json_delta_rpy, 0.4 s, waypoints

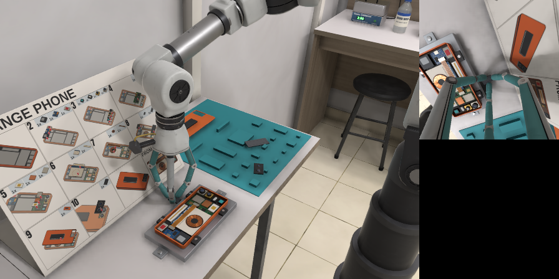R 467 166 13, 0 0 -100, 57 -82 0, 14, tips 0 -14 199, 11 6 200, -11 6 200. Base. Camera 50 680 626, 43 -70 -56, -84 -54 3

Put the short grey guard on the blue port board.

{"arm": {"position": {"x": 0.0, "y": -0.1, "z": -0.1}, "grip": 0.00, "thumb": {"thumb_x": 0.0, "thumb_y": 6.0, "thumb_z": -2.4}, "index": {"index_x": -10.0, "index_y": -5.1, "index_z": -4.1}, "middle": {"middle_x": 8.9, "middle_y": -4.8, "middle_z": -4.1}}, "base": {"forward": 0.0, "left": 0.1, "turn_left": 0.0}}
